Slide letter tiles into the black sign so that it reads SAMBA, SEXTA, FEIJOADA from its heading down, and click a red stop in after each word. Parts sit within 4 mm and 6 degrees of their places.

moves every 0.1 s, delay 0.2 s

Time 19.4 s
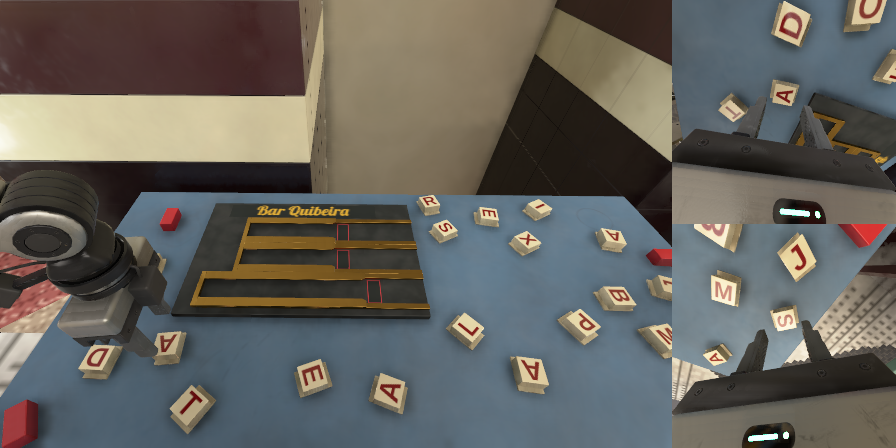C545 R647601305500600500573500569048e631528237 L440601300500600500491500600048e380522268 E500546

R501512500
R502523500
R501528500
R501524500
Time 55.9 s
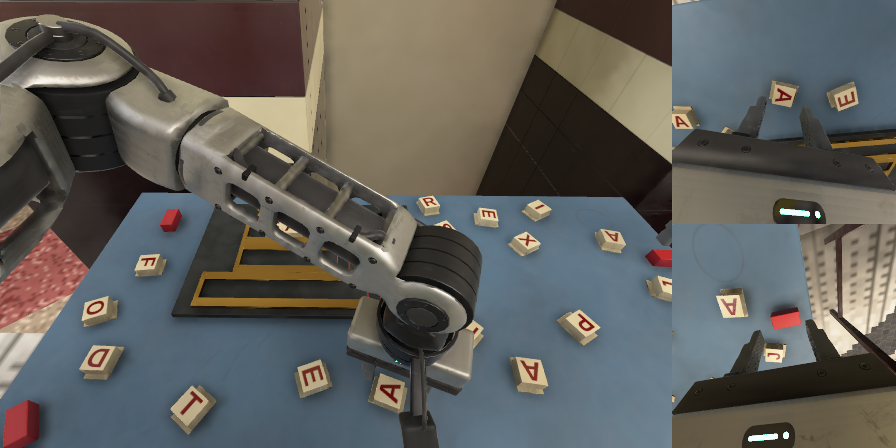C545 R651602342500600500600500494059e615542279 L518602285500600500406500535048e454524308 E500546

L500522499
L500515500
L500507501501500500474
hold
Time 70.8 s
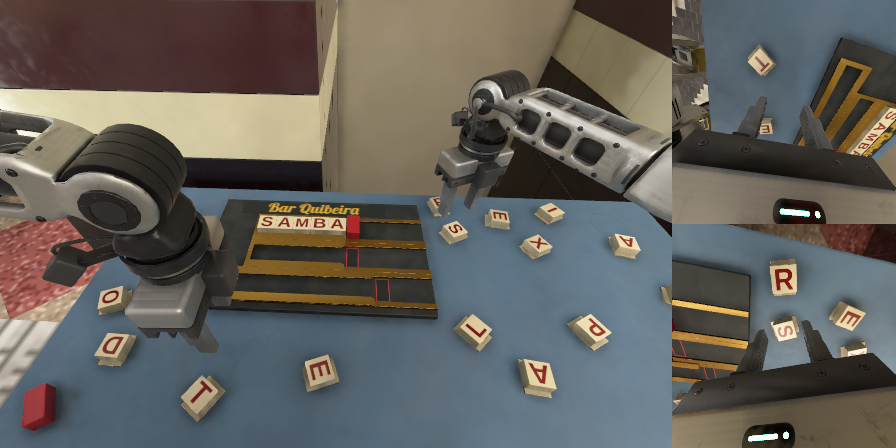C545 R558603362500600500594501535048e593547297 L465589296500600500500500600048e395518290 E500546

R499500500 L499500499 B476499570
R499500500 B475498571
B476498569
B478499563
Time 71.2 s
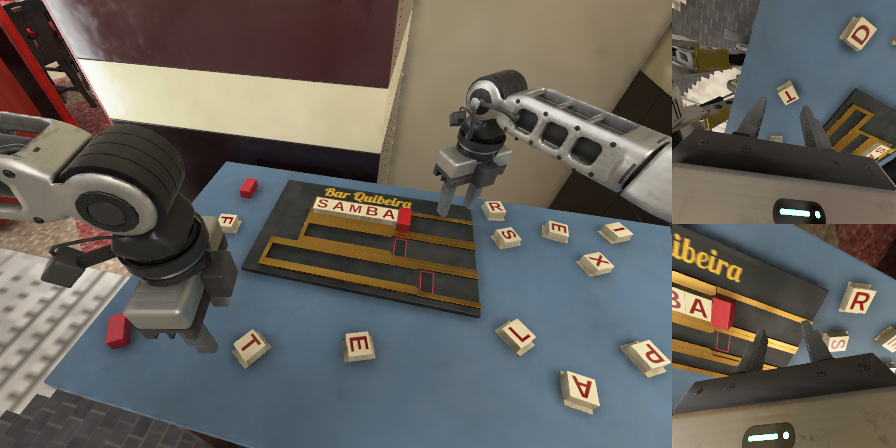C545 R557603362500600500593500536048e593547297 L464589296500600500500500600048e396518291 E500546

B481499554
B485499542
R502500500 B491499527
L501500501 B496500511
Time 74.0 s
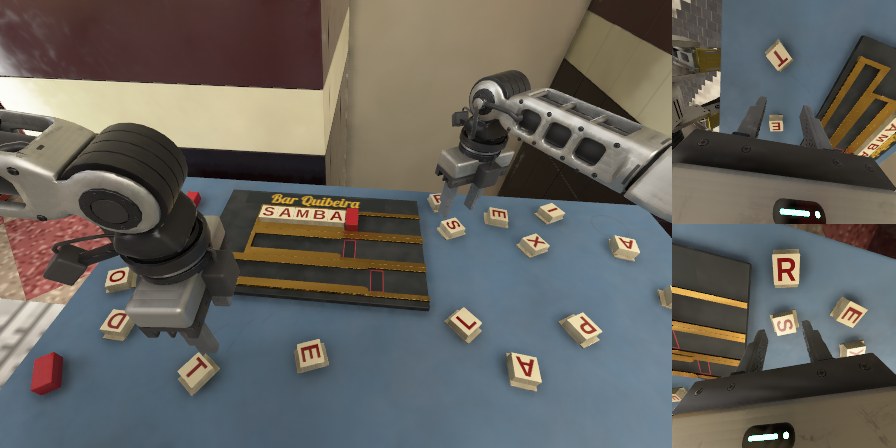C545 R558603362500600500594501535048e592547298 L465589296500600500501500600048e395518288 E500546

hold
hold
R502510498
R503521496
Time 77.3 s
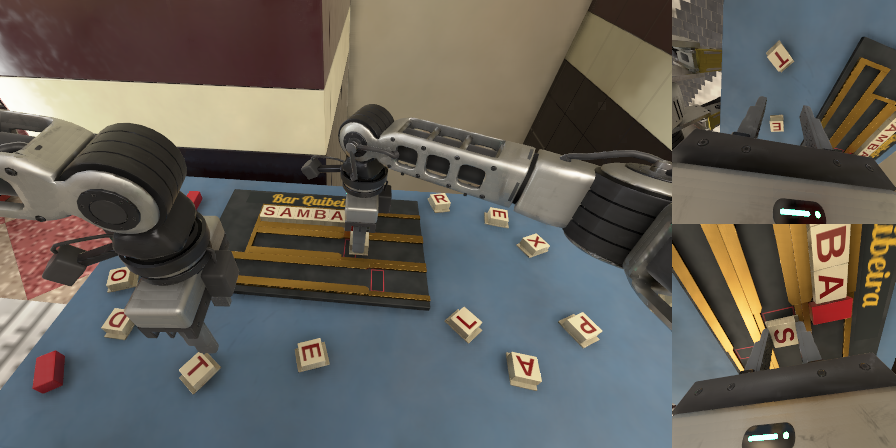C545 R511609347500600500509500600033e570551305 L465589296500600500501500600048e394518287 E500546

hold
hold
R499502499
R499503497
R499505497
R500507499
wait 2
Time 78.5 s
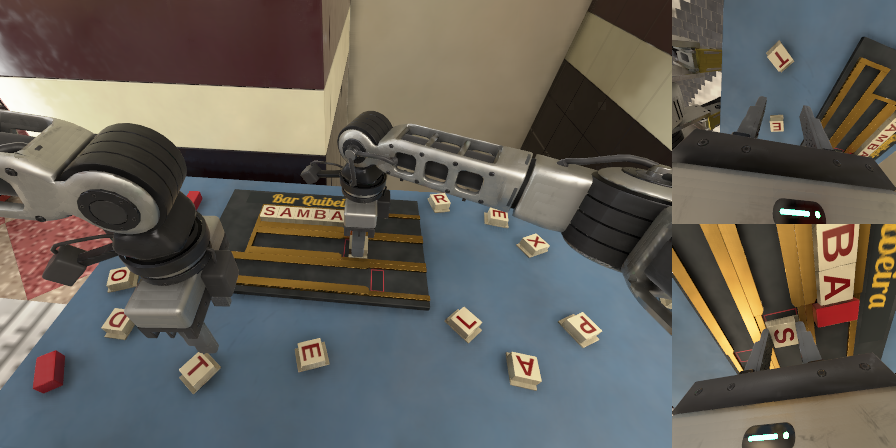C545 R510610346500600500509500600033e569552305 L465589296500600500501500600048e394518287 E500546

R477502502
R480502502
R485502501
R491502501
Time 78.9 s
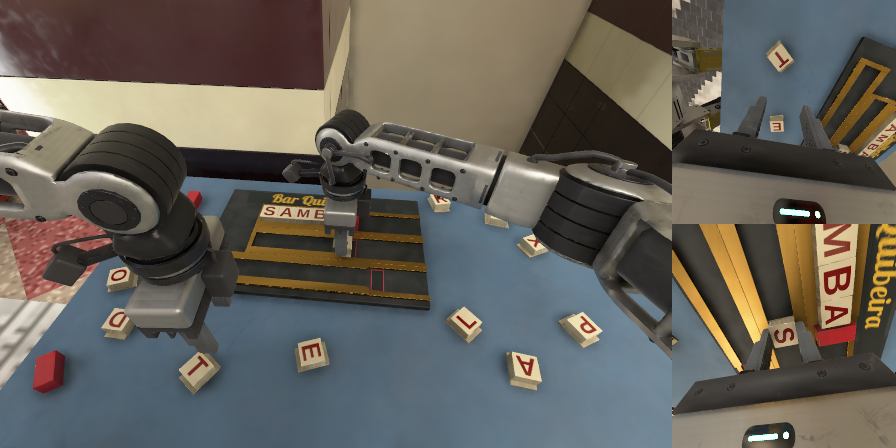C545 R502610347500600500509500600033e562551306 L465589296500600500501500600048e394518287 E500546

R496502500500500500515
hold
hold
hold
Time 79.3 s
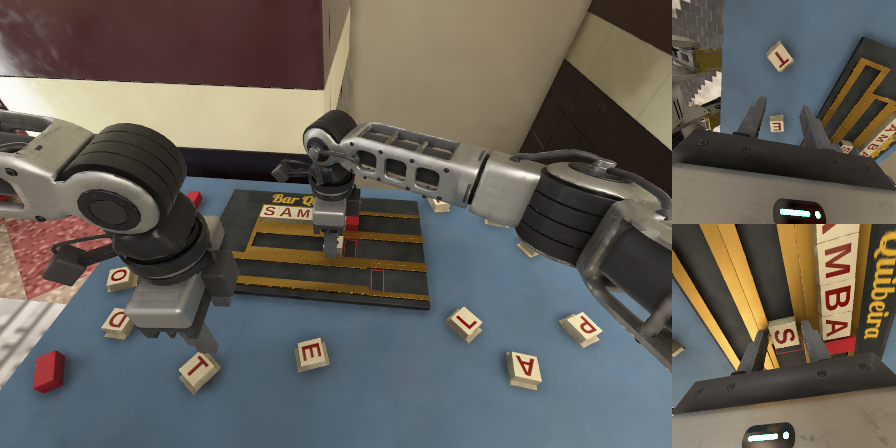C545 R499611347500600499509501600048e558551306 L465589296500600500501500600048e394518287 E500546

R500498501 L501500500500501500500
R500490500 L506503500500508500500
R502482500 L512507501500517500500
R512482501500504500500 L521511502500529500500
R524488501500508500500 L528514502500539500500
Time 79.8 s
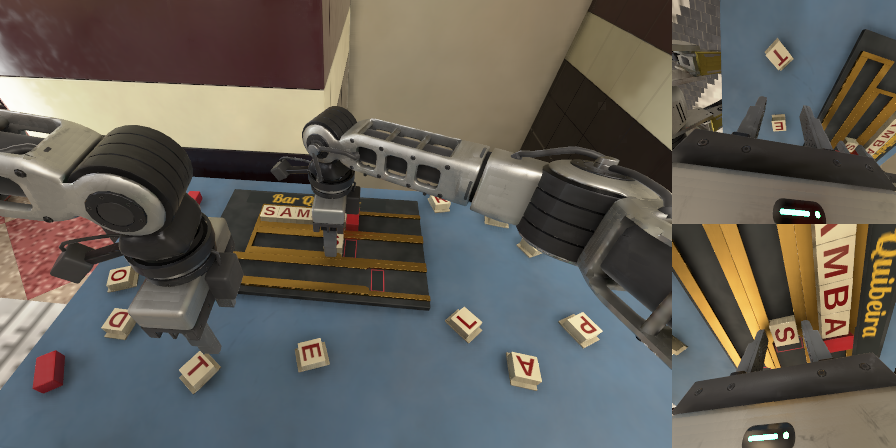C545 R499608347500600500509500600048e558550306 L466589296500600500509500600048e395518288 E500546

R542493501500514500500 L533517502500544500500e536506525
R556495502500518500500e547502491 L534517502500545500500
R564497502500521500500 L532517502500544500500
R566500501500522500500 L529515501500541499500
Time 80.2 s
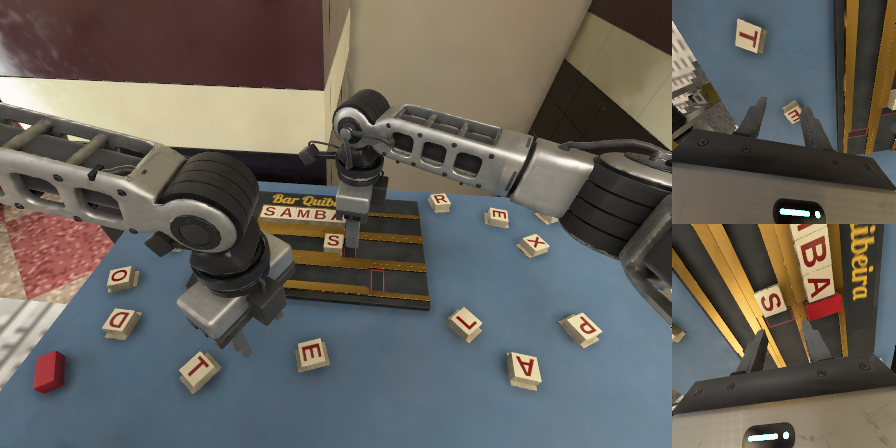C545 R512604348500600500524500597048e568549306 L479596297500600499562501578048e407522297 E500546

R566499502500522500500 L524512501500533499500
R566500502499522500500 L518509501501524500500
R566500502499522500500 L510505501501515500500
R566501501500522500500 L504502500500507499500
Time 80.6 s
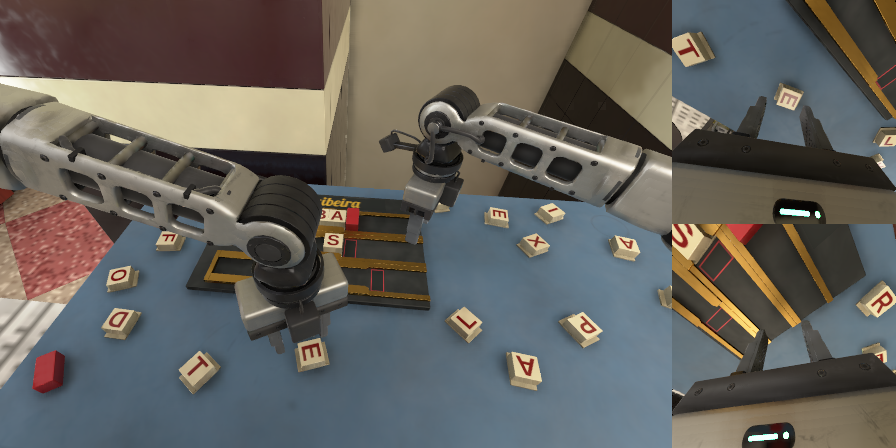C545 R540603349500600500554500584048e590549299 L490602298500600499594501534048e420525304 E500546

R566500502500522499500
R566500502500521499500 L500500500500500500500
R563500502500520500500
R558500501500519500500
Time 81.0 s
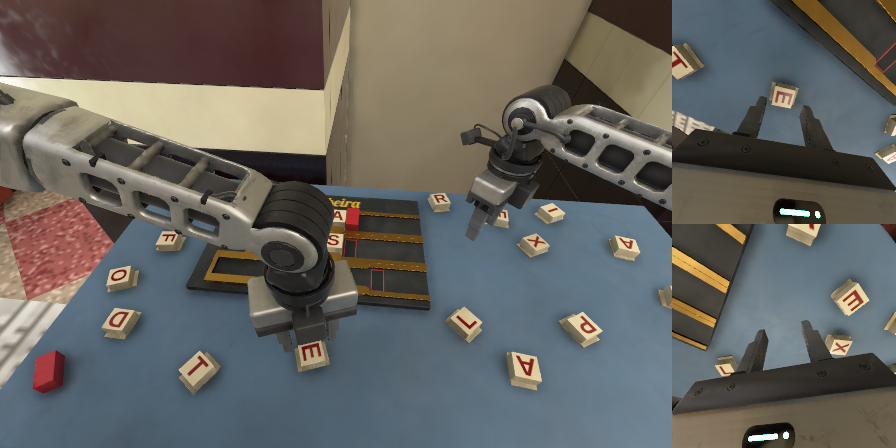C545 R569603350500600500578500562048e605547289 L492603298500600500597500525048e423526305 E500546

R546500501500516500500 L500500500
R533500501500511500500
R519500501500506499500
R510500501500503499500
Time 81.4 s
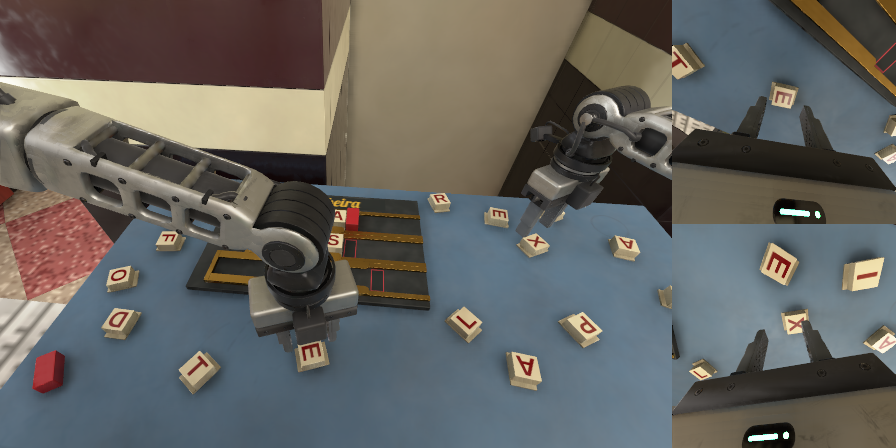C545 R591603350499600500592501540048e612545282 L492603298500600500597500525048e423526305 E500546

hold
hold
R500500500
hold
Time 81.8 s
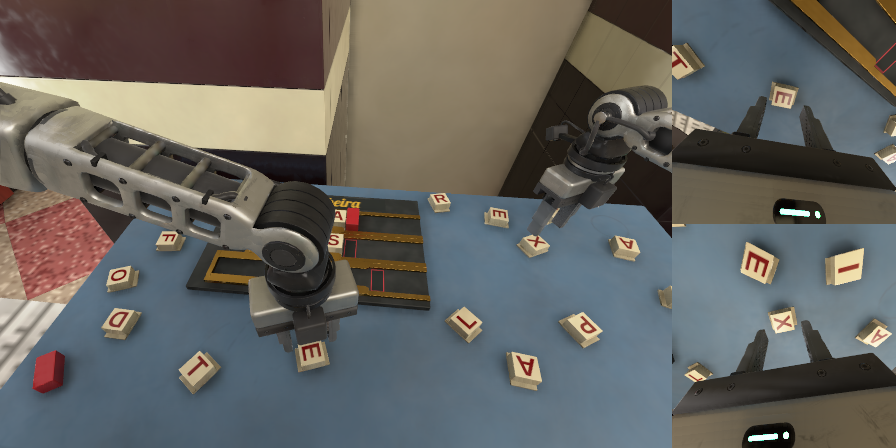C545 R595603350500600500593500536048e613545281 L492603298500600500597500525048e423526305 E500546

hold
L500511499e502503501
L499521498e504510502
L499525498e504512502
L500522500e503511501
L500514500e501510500
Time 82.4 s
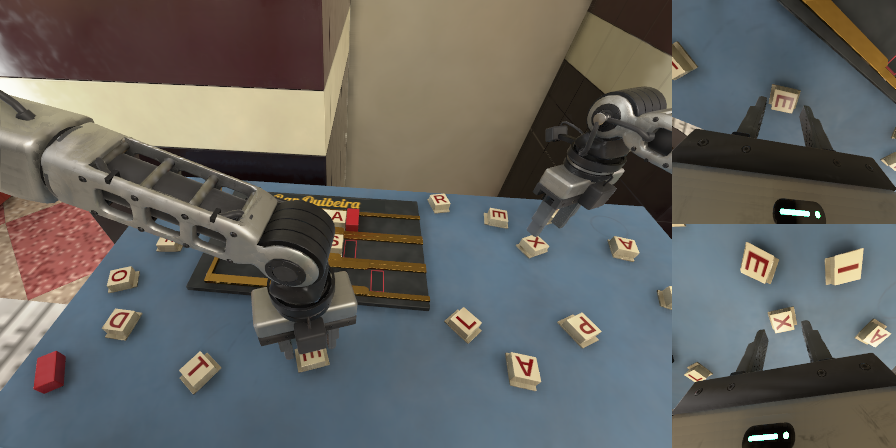C545 R595603350500600500593500536048e613545281 L492609297500600500597500525048e424529306 E500546

L500506500500500500474e501505500
hold
hold
hold
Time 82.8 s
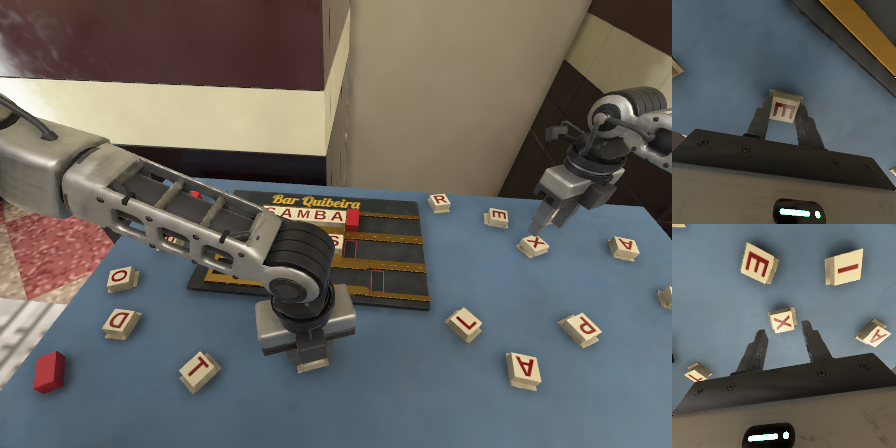C545 R595603350500600500593500536048e613545281 L492614297500600500597500525033e425532306 E500546

L500499500
L500489500
L501478502500499500500
L504474510500493500500
L508476522500484500500
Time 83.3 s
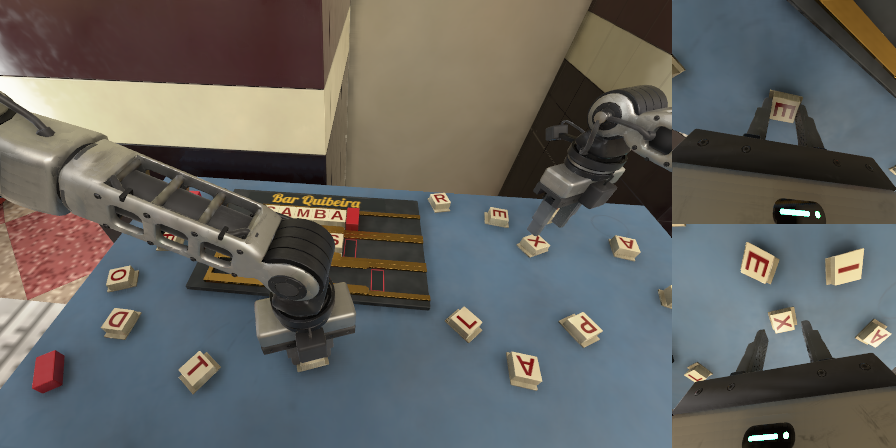C545 R595603350500600500593500536048e613545281 L492612297500600500597500525033e425531306 E500546

L514482538500473500500
L520488550500464500500
L523495557500458500500e527502506
L524499559500457500500e533502506
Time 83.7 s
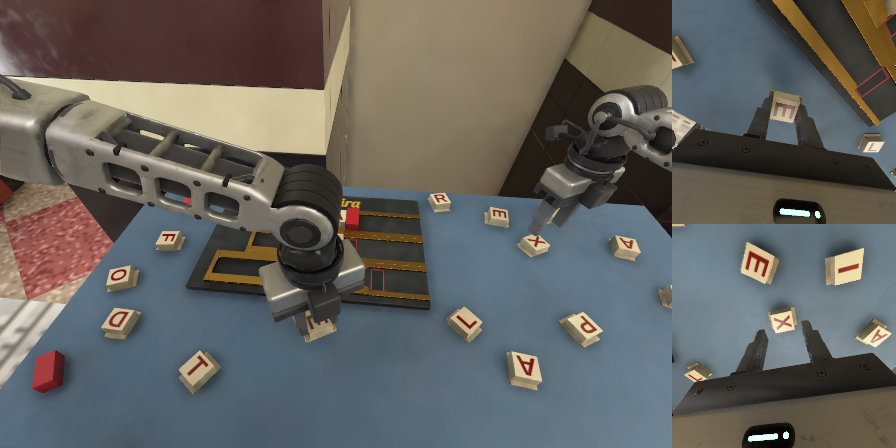C545 R595603350500600500593500536048e613545281 L495602307500600500589500546033e426526306 E500546

L523500557501459500500
L521500553501462500500
L516503542501469500500
L512507531501477500500
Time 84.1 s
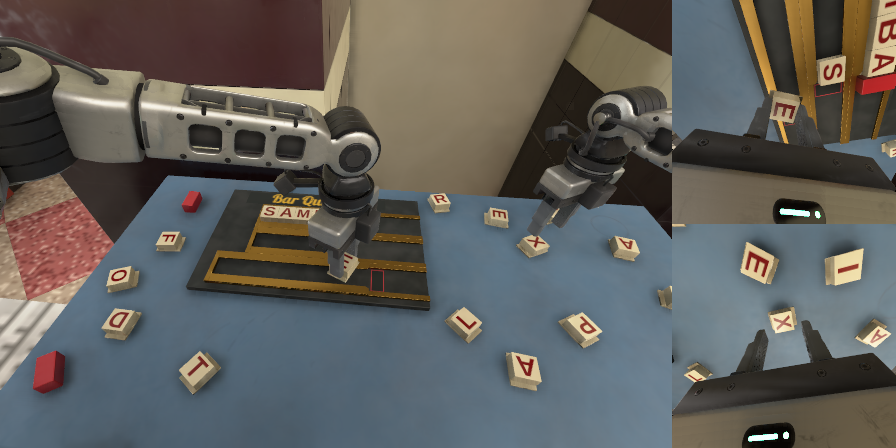C545 R595603350500600500593500536048e613545281 L505601331500600499545501589033e439528308 E500546

L507511519501487500500
L504514509501494500500
L501515503
L500513501
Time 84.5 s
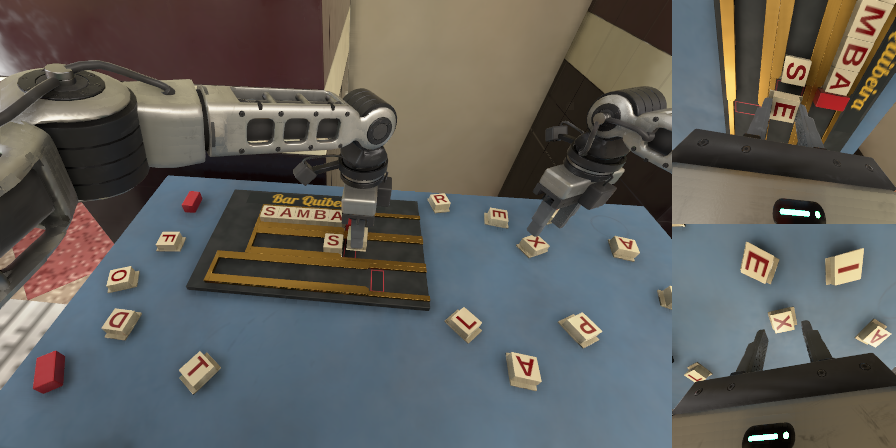C545 R595603350500600500593500536048e613545281 L510603345500600499511501599033e450532309 E500546

L500508500
L500504500
hold
L500501500
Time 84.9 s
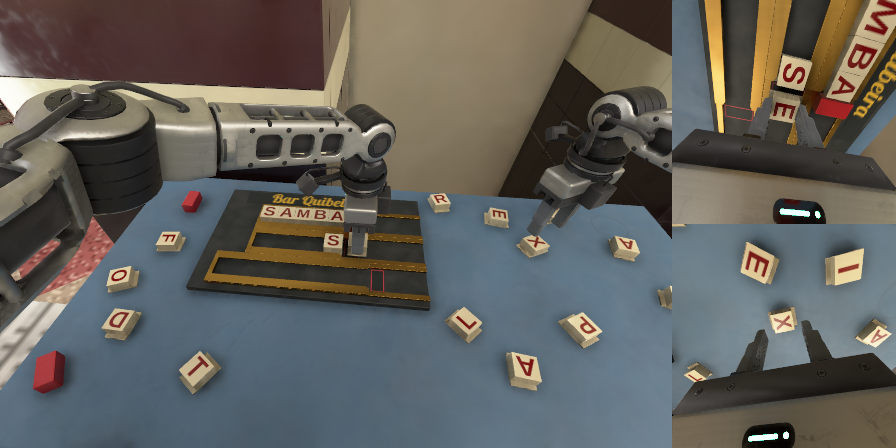C545 R595603350500600500593500536048e613545281 L510608346500600500509500600033e452536308 E500546

hold
hold
hold
hold
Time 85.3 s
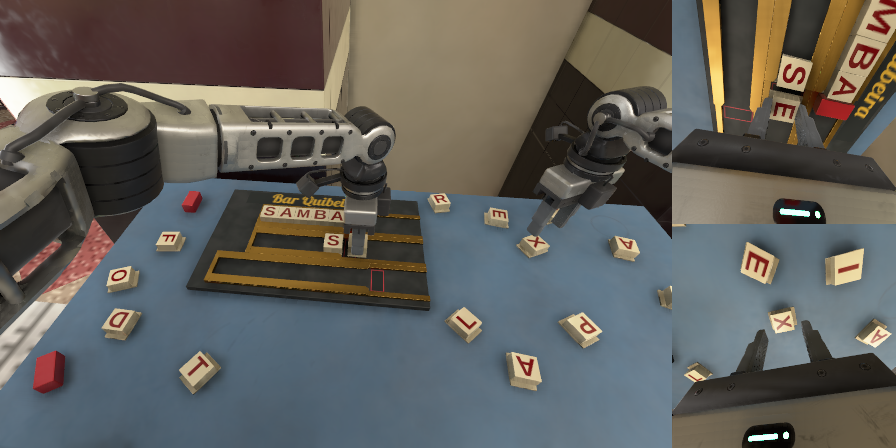C545 R595603350500600500593500536048e613545281 L510609346500600500510500600033e452536308 E500546

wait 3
L500501499
L500502500
L500504500500499500500
L500505500
L500504500
hold
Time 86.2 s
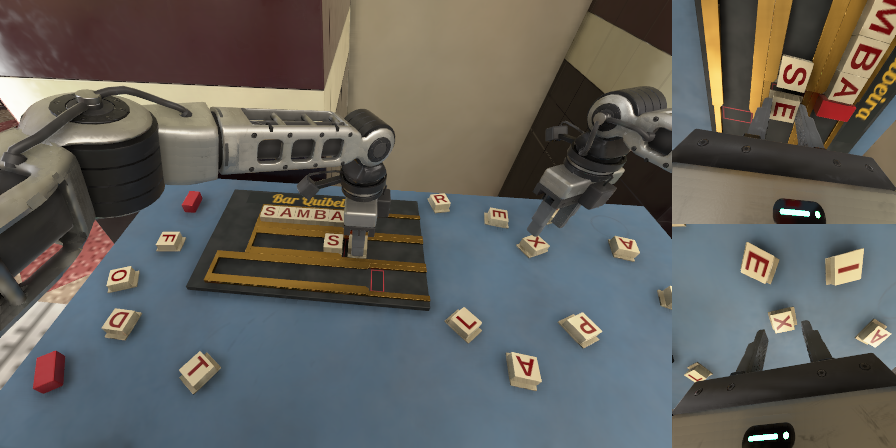C545 R595603350500600500593500536048e613545281 L510610346500600500509500600033e452536308 E500546

hold
L494501500
R500502500 L487501501
R499510499500501500500 L480501502e483495501
R499520498 L478501502
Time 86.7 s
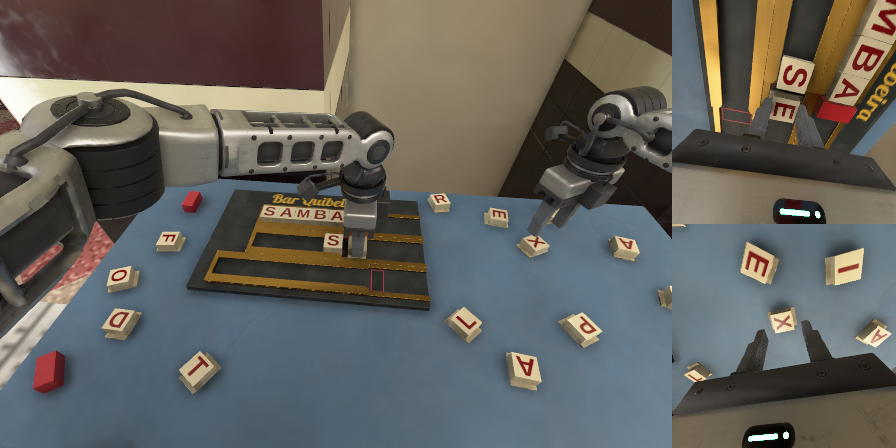C545 R595603350500600500593500536048e613545281 L510611346500600500509500600033e451537308 E500546

R500524498500501500500 L481501502
R500522499 L486501501
R500515500 L492501500
R500507500500500500474 L496501500500500500515
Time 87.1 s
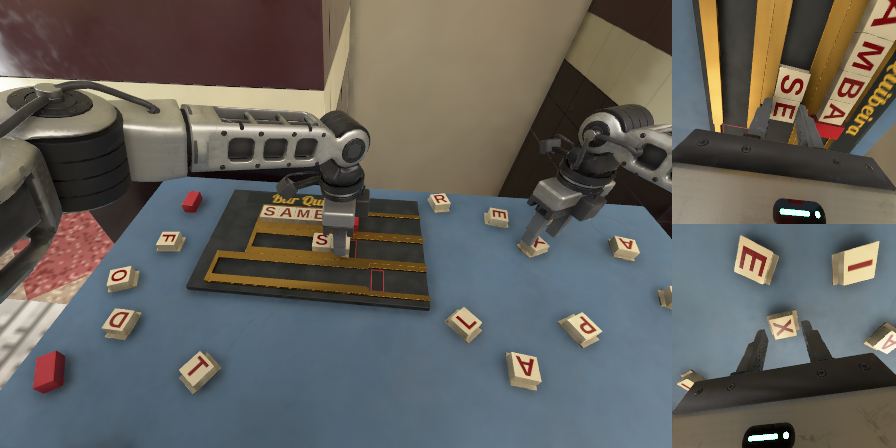C545 R595610350500600500594500535048e613547280 L502611347500600500509500600033e444535309 E500546

hold
hold
hold
R500498500 L500498500
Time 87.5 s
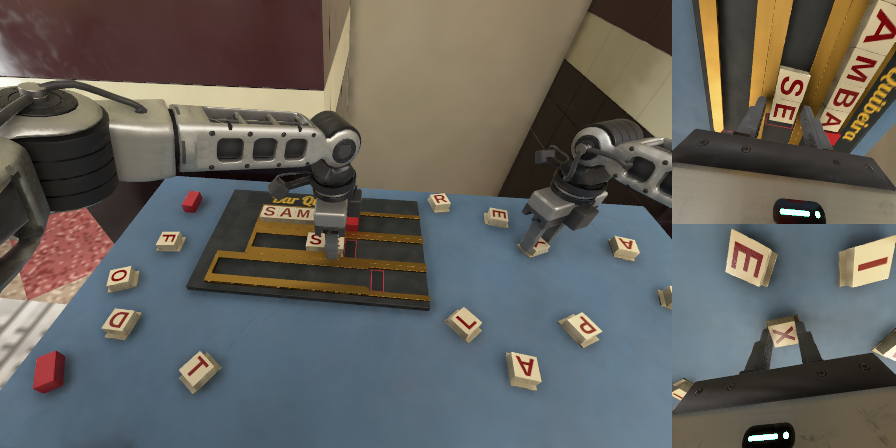C545 R595614350500600500594500535033e612549280 L499611347500600500509500600048e442535308 E500546

R500489500 L500490500
R498478500 L499482499
R488473500500496500500 L494483493500502500500
R475475500500490500500 L486488484500505500500
R457482499500483500500 L476492473500509500500e465487496
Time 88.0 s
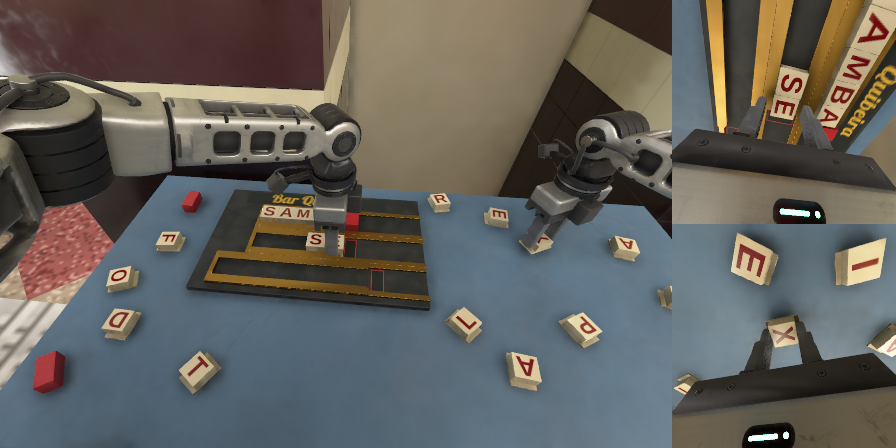C545 R595609350500600500594500535033e613547280 L499607347500600500509500600048e441533308 E500546

R443489498500479500500e493498507 L468494464500512500500e457486491
R434495497500476500500e480504521 L463497458500513500500e452489488
R432498497499474500500 L461500455499513500500e454493484
R431499498499474500500 L461500455499513500500
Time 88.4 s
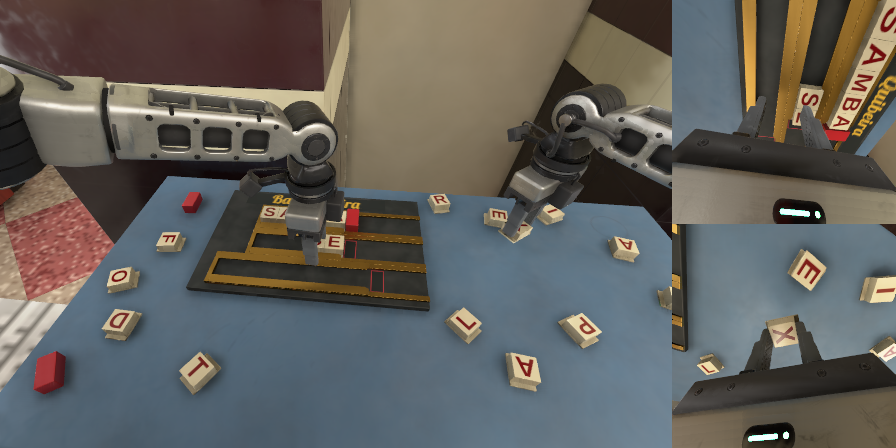C545 R578601349500600501584500555033e610545284 L490603336500600501521499598048e427528306 E500546

R432501497500474500500 L461501455499514501500
R431500497500474500500 L462500456500514501500
R432500498500474501500 L462500456500513500500
R435500498500475501500 L463501457499513500500
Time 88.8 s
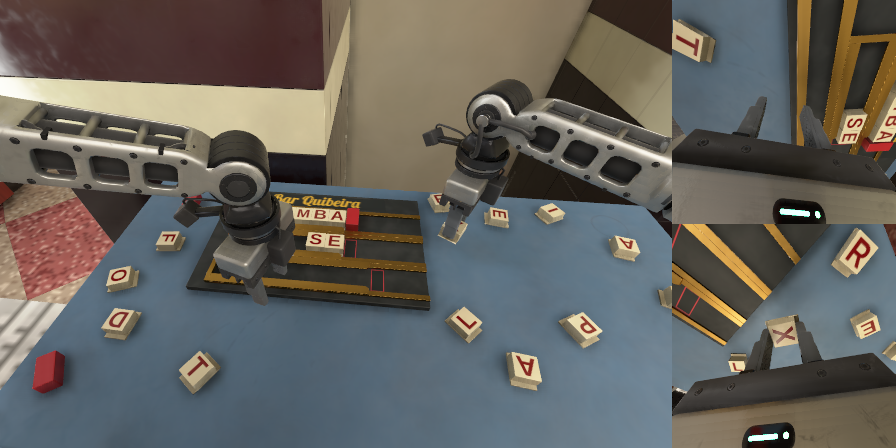C545 R549601348500600500557500582033e597547295 L474602317500600500540500592048e407525298 E500546

R441500498500478500500 L466501461499512500500e467498468
R453503498500482500500 L474500469499510501500
R465506498501487501500 L481500477499507501500
R480511500501492501500 L489500487500504500500
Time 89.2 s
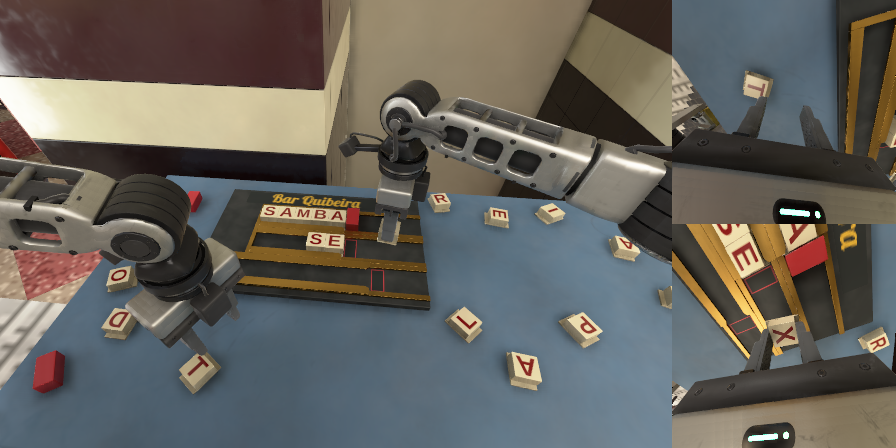C545 R521601347500600499523500597033e579548304 L458603299501600500556499583048e391525285 E500546

R490514500 L494500494500502500500
R497514500500499500500
R500512500
R500508500 L500500500
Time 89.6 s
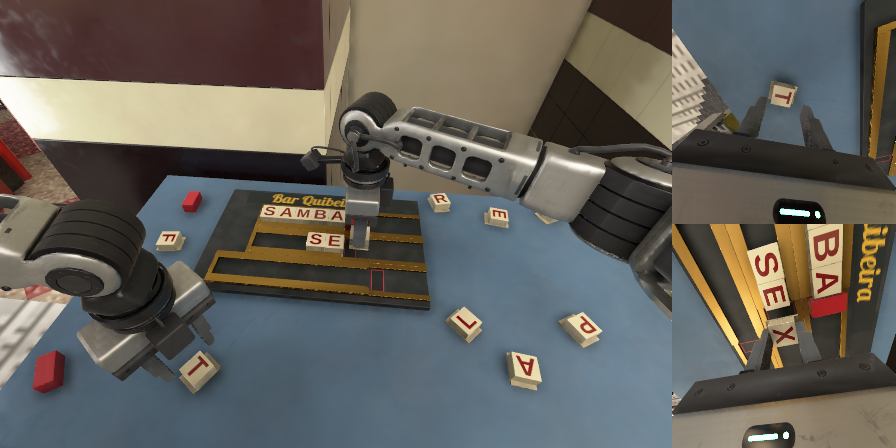C545 R511605346500600500510500599033e570549305 L453602292501600500562499578048e385525278 E500546

R500504500
hold
R500501500
hold
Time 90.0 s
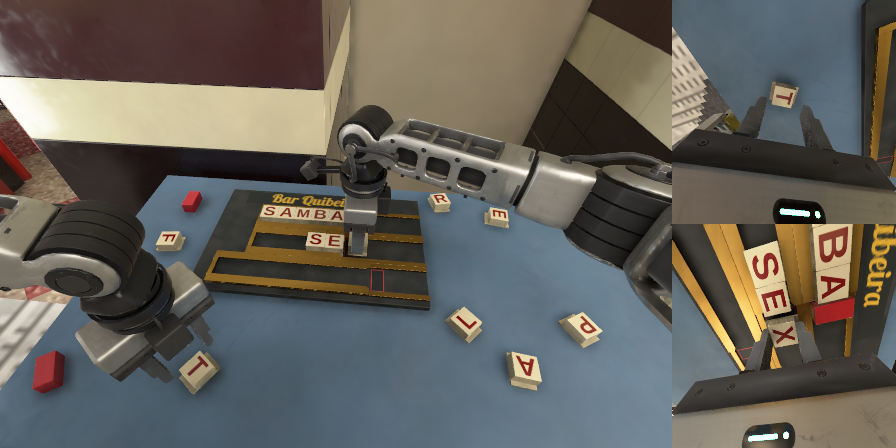C545 R510608346500600500510500600033e570551305 L452602292500600500562500578048e385525278 E500546

hold
hold
R500500499
R500502499500499500500
R500505499
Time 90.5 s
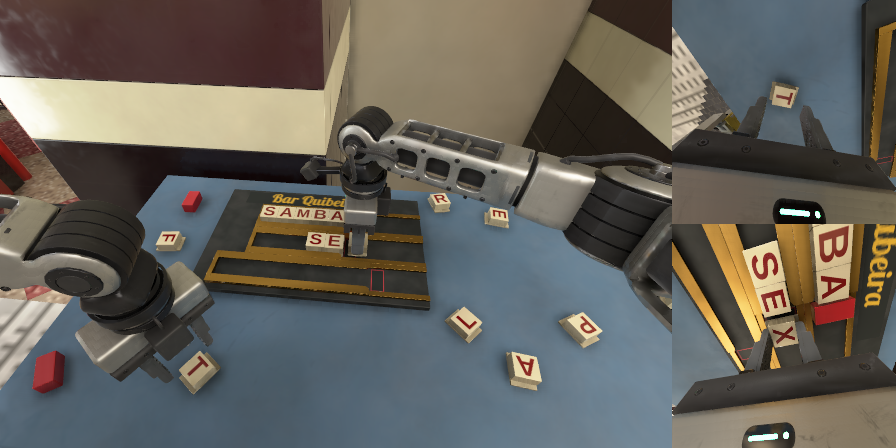C545 R510609346500600500510500600033e570551305 L452602292500600500562500578048e385525278 E500546

R500506500
R500504500
hold
hold
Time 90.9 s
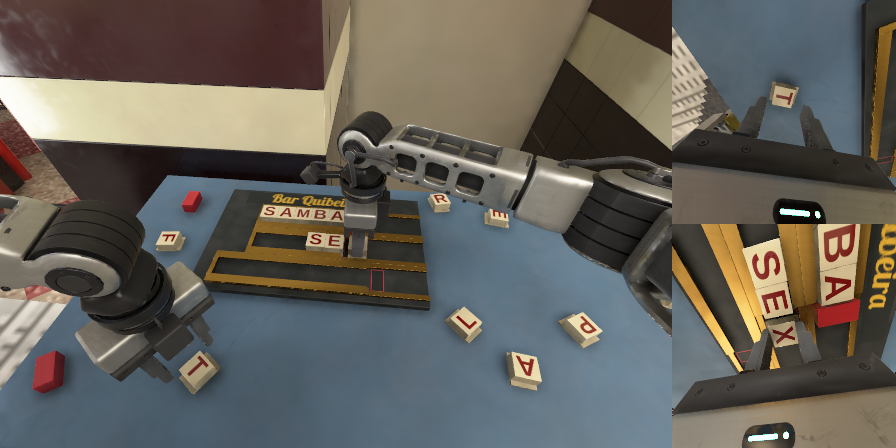C545 R510610346500600500509500600033e570552305 L452602292500600500562500578048e385525278 E500546

R494501501
R487501501 L500502500
R480501502 L500511499
R478501502 L500521499
R481501502 L501525499
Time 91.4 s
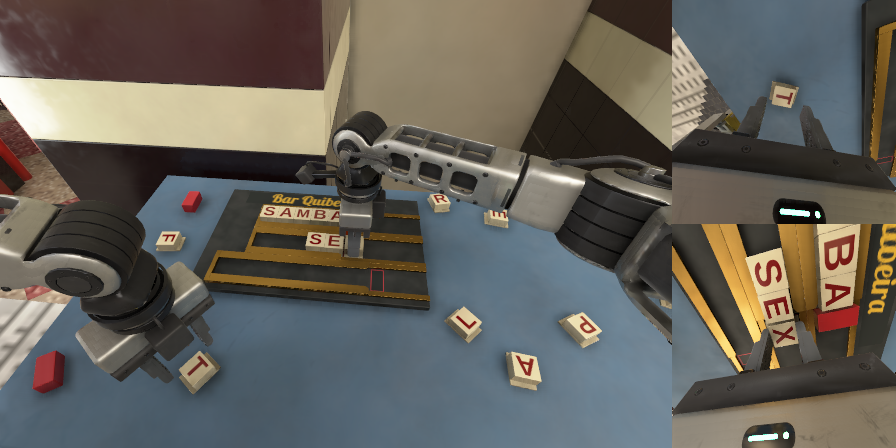C545 R508610346500600500509500600033e567552305 L452603292500600500562500578048e385525278 E500546

R486501501 L501522500
R492501501 L500514500
R497501501500500500515 L499507500500500500474
L500502500
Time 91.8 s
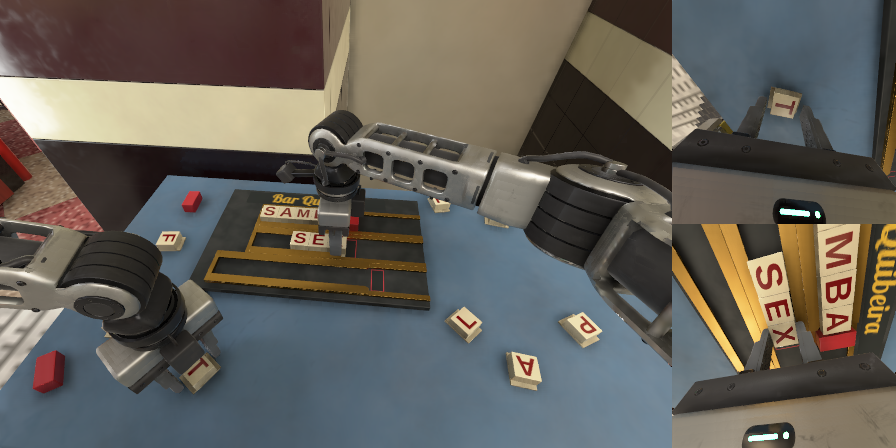C545 R500610347500600500509500600033e560551306 L453612291500600500562500578048e387530280 E500546

R500501500
hold
R500498500 L500498500
R500490500 L500488500
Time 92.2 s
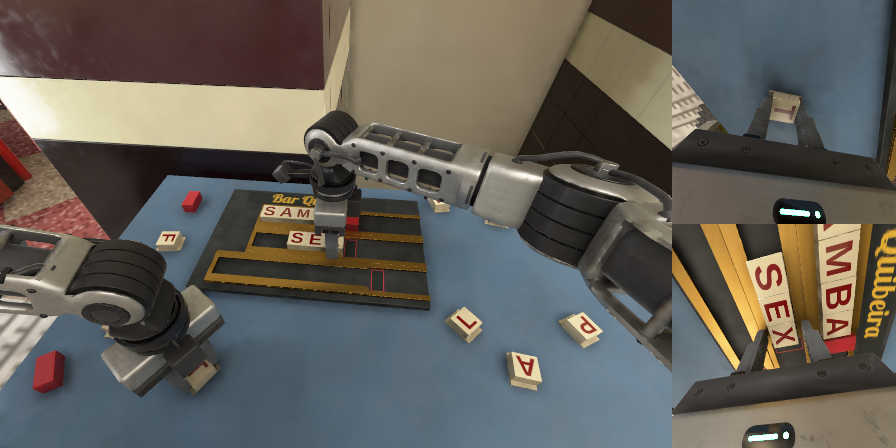C545 R499611347500600500509500600048e559551306 L453614291500600500562500578033e387531280 E500546

R502482500 L501478501
R511483500500501500500 L508474507500498500500
R524488501 L517477516500495500500e514484516
R542493501500502500500 L529483528500491500500e528487529
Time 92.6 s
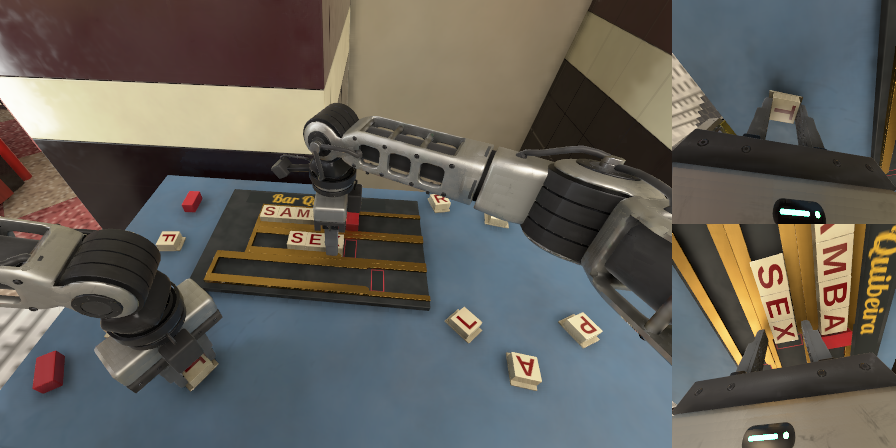C545 R500607347500600500509500600048e559550306 L453609292500600500562500578033e386529279 E500546

R556495501500503500500 L540489537500489500500
R564497501499503500500 L546494542500487500500
R565499501499503500500 L547498543500487500500
R566500500500504500500 L547500544500487500500
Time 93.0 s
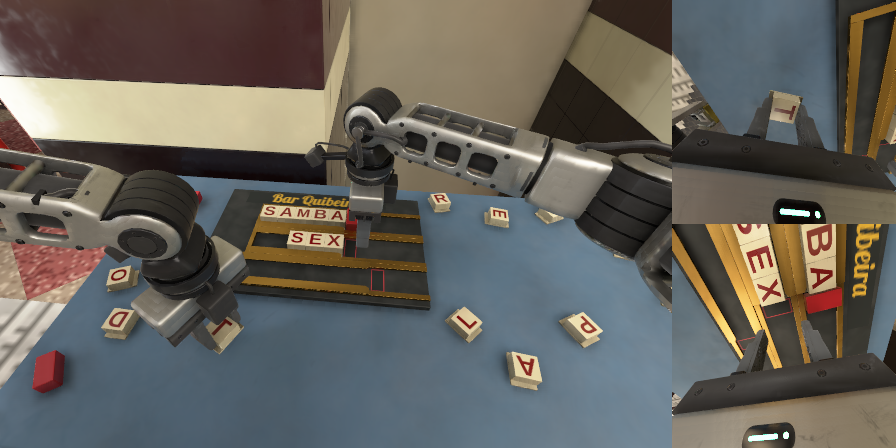C545 R516603347500600501512499599048e575548305 L464601303500600500553500585033e397524290 E500546

R566501500500504500500 L547500544501486499500
R566500501499503500500 L547500544501486499500e552504520
R565500501499503500500 L546501544501487500500
R566500501500503500500 L544501543501487500500
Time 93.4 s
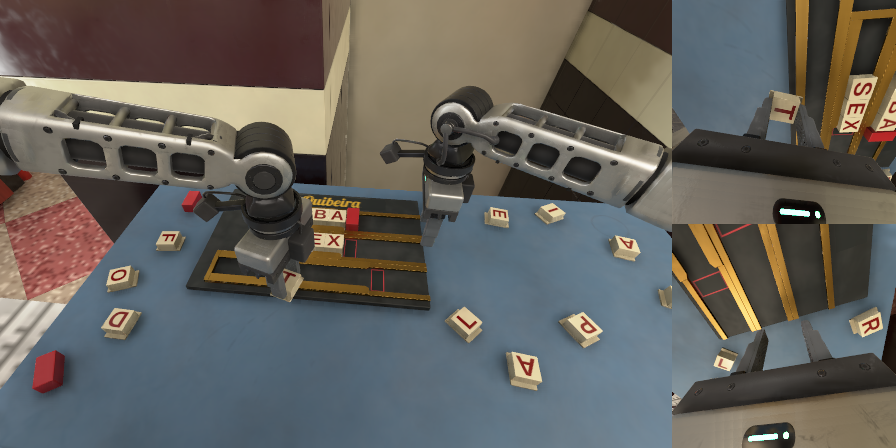C545 R544603348500600500517500599048e595547296 L484600321500600499535501594033e418526303 E500546

R566501501500503500500 L541501539501488500500
R566500501500503499500 L532503532501491500500
R566500501500504499500 L523507523501493500500
R565500500500504500500 L513511514
